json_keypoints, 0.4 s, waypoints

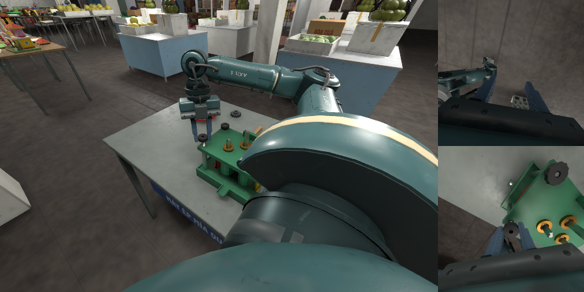R 364 -378 983, -12 11 -99, -67 -74 0, 31. L 299 381 1077, 0 1 -100, 100 2 0, 60. Base. Head -54 41. Camera 78 -68 1309, 44 -61 -66, -81 -58 0
{"right": {"points": [377.9, -390.8, 1101.4, 380.6, -359.4, 982.9, 346.6, -396.8, 982.9]}, "left": {"points": [299.5, 379.4, 1196.7, 339.1, 381.7, 1076.6, 258.8, 380.1, 1076.9]}, "base": [0.0, 0.0, 0.000], "head": [-0.949, 0.719]}

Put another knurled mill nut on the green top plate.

{"right": {"points": [375.3, -388.9, 1091.5, 369.2, -369.0, 972.9, 355.6, -383.9, 972.9]}, "left": {"points": [298.1, 380.8, 1195.9, 339.4, 382.1, 1076.3, 259.1, 380.4, 1075.5]}, "base": [0.0, 0.1, 0.000], "head": [-0.948, 0.719]}
